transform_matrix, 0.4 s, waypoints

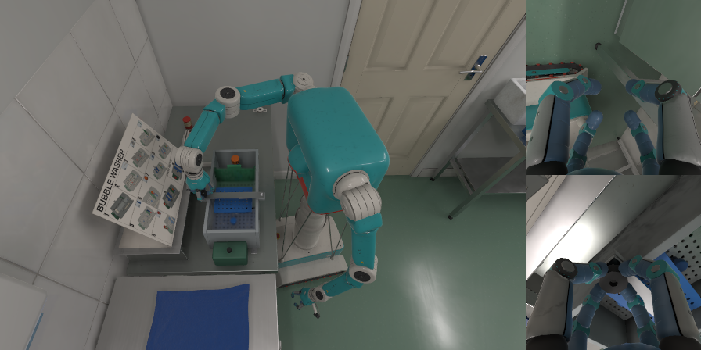R 512 23 984, -2 1 -100, -98 18 2, 22, tips 0 -17 120, 17 0 121, 0 19 122, -19 0 122. L 176 371 414, 45 -15 -88, 57 80 16, 40, tips 0 27 123, 26 0 123, 0 -26 123, -26 0 123. Base. Camera 394 634 1883, -12 -58 -81, -98 21 -1
right matrix: -0.179 -0.984 -0.018 0.512 -0.984 0.179 0.012 0.023 -0.009 0.019 -1.000 0.984; gripper: 0.022; thumb: 0.000 -0.017 0.120; index: 0.017 0.000 0.121; middle: 0.000 0.019 0.122; ring: -0.019 0.000 0.122
left matrix: -0.683 0.572 0.455 0.176 0.576 0.805 -0.147 0.371 -0.450 0.162 -0.878 0.414; gripper: 0.040; thumb: 0.000 0.027 0.123; index: 0.026 0.000 0.123; middle: 0.000 -0.026 0.123; ring: -0.026 0.000 0.123
base: 0.000 0.000 0.000

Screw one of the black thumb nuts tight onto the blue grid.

right matrix: -0.884 -0.467 -0.012 0.512 -0.467 0.884 0.009 0.023 0.006 0.013 -1.000 0.987; gripper: 0.009; thumb: 0.000 0.008 0.103; index: -0.019 0.000 0.091; middle: 0.000 -0.020 0.090; ring: 0.020 0.000 0.089
left matrix: -0.682 0.571 0.458 0.176 0.576 0.804 -0.146 0.371 -0.452 0.164 -0.877 0.413; gripper: 0.039; index: 0.027 0.000 0.123; middle: 0.000 -0.027 0.123; ring: -0.027 0.000 0.123
base: -0.001 0.000 -0.001
